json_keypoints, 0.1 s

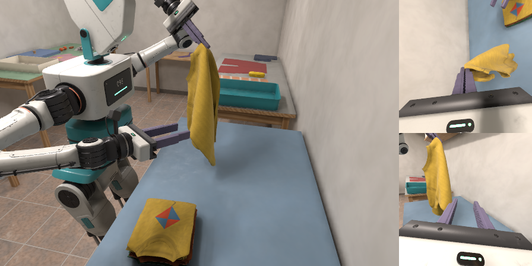R 448 -214 321, 61 78 -9, 79 -62 0, 50. L 462 73 518, 72 -26 -64, -68 -11 -72, 2. Base. Camera 639 -863 691, -17 86 -49, 98 21 3
{"right": {"points": [374.3, -308.5, 332.1, 420.2, -192.8, 321.1, 475.4, -235.9, 321.3]}, "left": {"points": [375.1, 104.0, 595.2, 453.9, 71.5, 510.0, 469.2, 74.0, 526.2]}, "base": [0.0, 0.0, 0.000]}

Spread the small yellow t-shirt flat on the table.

{"right": {"points": [374.2, -308.6, 332.2, 420.2, -192.9, 321.0, 475.4, -236.0, 321.4]}, "left": {"points": [374.9, 103.9, 595.4, 454.4, 71.4, 511.0, 468.4, 73.7, 525.7]}}
